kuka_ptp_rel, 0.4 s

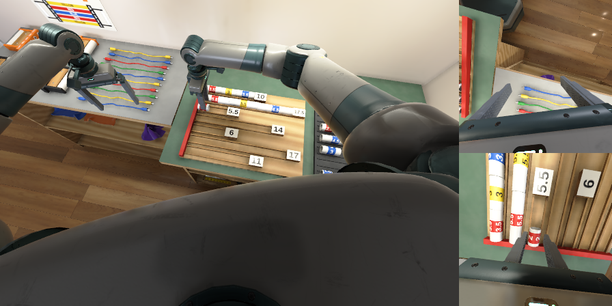R joints 65 11 -83 74 66 -85 -4, 647 -8 868, 0 0 -100, -92 40 0, 42. L joints 62 45 -66 88 70 -92 39, 649 330 946, 0 0 -100, 0 100 0, 128. Torso joints 834. Base. Head -12 68. Camera 114 -9 1533, 37 -8 -93, -21 -98 0

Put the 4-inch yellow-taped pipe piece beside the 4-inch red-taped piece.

R: PTP_REL {A1 -0.99, A2 12.60, A3 0.06, A4 17.26, A5 0.58, A6 -1.60, A7 3.20}
L: PTP_REL {A1 0.06, A2 0.05, A3 0.05, A4 -0.06, A5 0.10, A6 -0.04, A7 -0.11}
SET_torso({t1 -1.2})
